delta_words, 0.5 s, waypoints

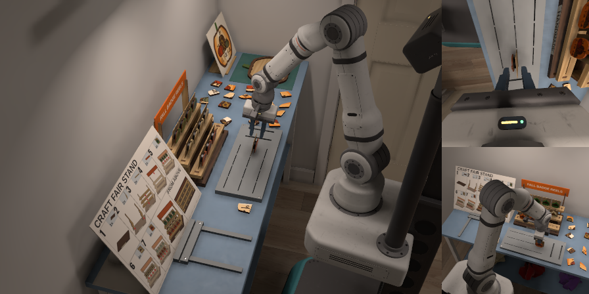R 118 1124 1385, -8 100 3, -96 -8 27, 26. Camera 2010, 0 65 76, 100 1 0

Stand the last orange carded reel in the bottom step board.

R left 3 down 28 away 1 tipaway 0
